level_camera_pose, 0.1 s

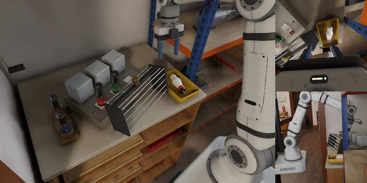R 144 470 683, 9 97 -22, 92 1 40, 66. Camera 649, 2 72 70, 100 -3 0
R536617421509597478592501540066

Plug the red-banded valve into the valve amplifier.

R525613415505599484587504550066
